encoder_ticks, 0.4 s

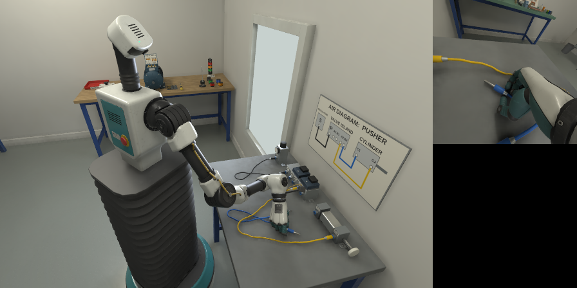R joints 2 32 70 2 -102 162, 248 -588 -1, 9 -33 -94, -96 -27 0, 10, tips 17 29 106, 18 65 108, 6 44 74, -10 40 66, -22 39 60. Torso joints 398. Base. Camera -447 -729 892, 66 51 -55, 61 -79 -1
2072,2413,2850,2068,884,3887,10,17,29,106,18,65,108,6,44,74,-10,40,66,-22,39,60,398,0,0,2048

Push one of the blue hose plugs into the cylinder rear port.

2075,2409,2843,2064,887,3888,3,17,34,106,19,60,108,6,44,74,-10,40,66,-21,39,60,398,0,0,2048
